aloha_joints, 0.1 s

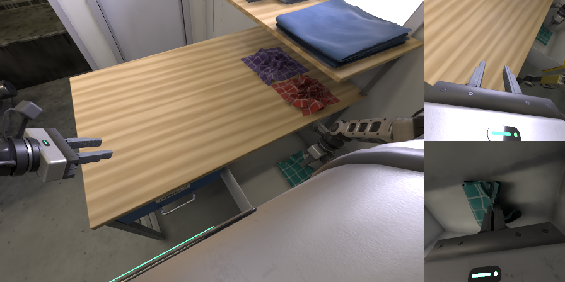R joints 8 63 -59 50 120 -46 -45, 223 -519 659, -1 29 -96, 3 -96 -29, 3. L joints 91 61 -116 118 -89 24 -18, 416 117 967, 27 -65 -71, -93 -37 0, 39. Torso joints 481. Base. Head -26 57. Camera 103 -30 1340, 49 -24 -84, -44 -90 0
[1.587, 1.057, -2.026, 2.066, -1.547, 0.415, -0.320, 0.36, 0.147, 1.106, -1.031, 0.876, 2.095, -0.809, -0.792, 0.03, 0.481, 0.000, 0.000, 0.000, -0.451, 1.001]

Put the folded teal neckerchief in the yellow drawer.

[1.587, 1.057, -2.026, 2.066, -1.547, 0.415, -0.320, 0.36, 0.166, 1.049, -1.019, 0.774, 2.096, -0.839, -0.845, 0.00, 0.481, 0.000, 0.000, 0.000, -0.451, 1.001]
